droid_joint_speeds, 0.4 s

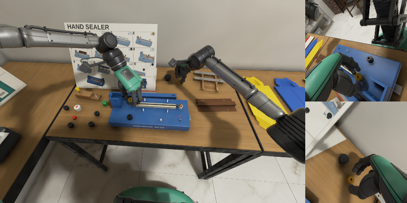R joints 64 23 -56 72 39 -61 25, 667 -92 40, 1 0 -100, 96 26 1, 33, tips 15 23 124, 24 71 125, 6 71 125, -10 40 66, -21 39 59. L joints -68 143 57 85 140 -67 -97, 478 128 84, 2 7 -100, 56 82 6, 28, tips 15 -25 125, 24 -68 125, 6 -67 125, -10 -42 59, -22 -40 54. Torso joints 214. Base. Head 4 43. Camera 151 6 496, 61 6 -79, 8 -100 -1

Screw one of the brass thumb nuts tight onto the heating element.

[0.00, 0.00, 0.00, 0.00, 0.00, 0.00, 0.00, 0.65, 0.000, 0.000, 0.000, 0.000, 0.000, 0.000, 0.000, 0.000, 0.000, 0.000, 0.000, 0.000, 0.000, 0.000, 0.000, 0.01, -0.02, -0.08, -0.03, 0.19, 0.03, -0.15, 0.72, 0.000, 0.000, 0.000, -0.003, 0.001, 0.000, 0.000, 0.000, 0.000, 0.000, 0.006, 0.013, 0.000, 0.001, 0.009, -0.001, 0.000, 0.000, 0.000, 0.00, 0.00]
